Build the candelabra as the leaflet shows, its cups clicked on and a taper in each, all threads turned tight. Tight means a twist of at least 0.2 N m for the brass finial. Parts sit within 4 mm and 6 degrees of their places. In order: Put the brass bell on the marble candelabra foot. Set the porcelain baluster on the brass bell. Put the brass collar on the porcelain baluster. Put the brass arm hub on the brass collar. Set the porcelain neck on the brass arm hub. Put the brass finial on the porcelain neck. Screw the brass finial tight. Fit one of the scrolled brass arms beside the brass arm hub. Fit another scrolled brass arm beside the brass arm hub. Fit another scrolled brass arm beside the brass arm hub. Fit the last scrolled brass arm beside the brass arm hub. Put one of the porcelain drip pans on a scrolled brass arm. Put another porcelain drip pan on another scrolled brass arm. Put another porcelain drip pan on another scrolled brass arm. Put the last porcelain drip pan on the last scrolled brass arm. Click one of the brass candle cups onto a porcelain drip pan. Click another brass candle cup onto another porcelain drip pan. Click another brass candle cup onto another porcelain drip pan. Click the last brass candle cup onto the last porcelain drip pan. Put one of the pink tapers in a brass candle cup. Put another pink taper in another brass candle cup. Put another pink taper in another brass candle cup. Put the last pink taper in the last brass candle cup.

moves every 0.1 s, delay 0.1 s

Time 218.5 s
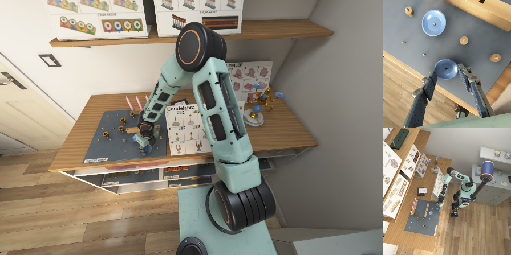C553 R437671338475597505564513576054e507533327 E493553

hold
R500492500
R501483500
R506471497499502499500e522487495
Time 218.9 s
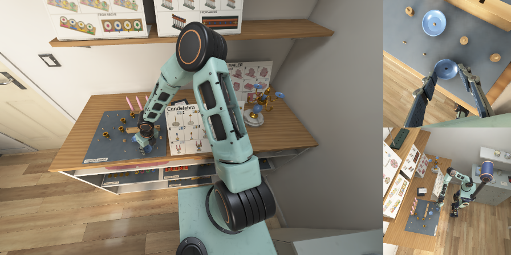C553 R437670338475597505564513576054e508533327 E493553

R513463492497504497500
R522459489496507495500
R530459488495509494500
R536463489494510494500
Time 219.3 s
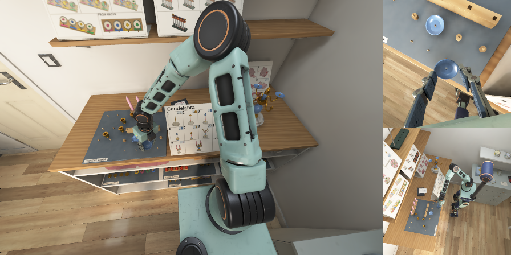C553 R442655335479598504569512571054e518524321 E493553

R541465492493510494500e536479478
R544468495494511495500e536481476
R546471499495511495500
R548476502496511496500
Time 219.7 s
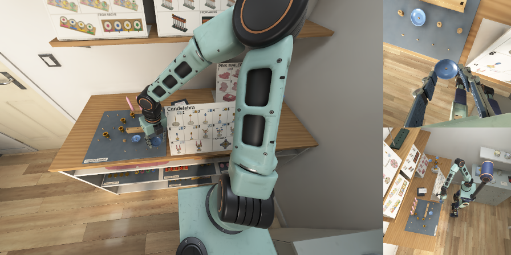C553 R460639331487599499580512558054e533514310 E493553

R551479506497512497500
R552484509497512498500
R552487511498512498500e520492471
R552488512498512498500
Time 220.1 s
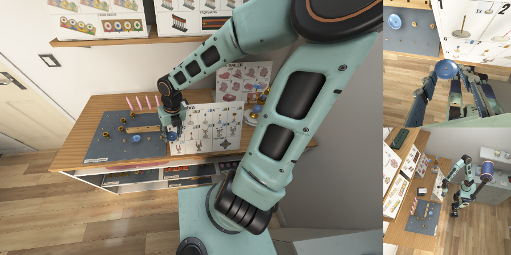C553 R481630333490599496590511543054e544507295 E493553

R553489512498511498500
R553489513499511498500
R553489513499512498500
R552490512499511497500e508498483
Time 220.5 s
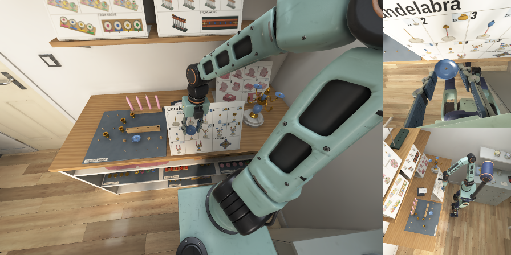C553 R504625339490599496596510526054e550504282 E493553

R552490513499511497500
R551490514499511498500
R552490514498512498500
R551490515498512498500
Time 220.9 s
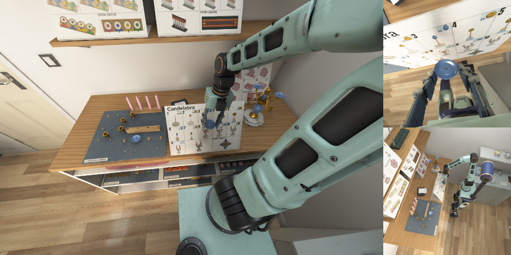C553 R527620344492600496599508509054e555504276 E493553

R551491516499511499500e519506502
R552491517499511498500e522509505
R552492517498511498500
R551492518498511499500
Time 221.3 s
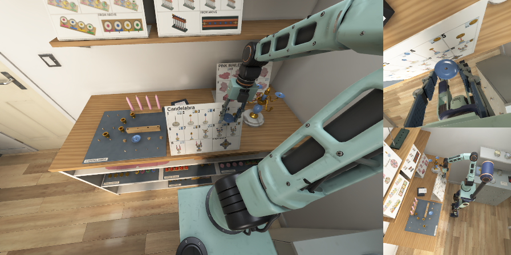C553 R549616351492600495599507492054e563506277 E493553

R550492519498512499500
R550493519498512499500e524515515
R550494520498511499500e525518516
R550494521498511499500e523520519
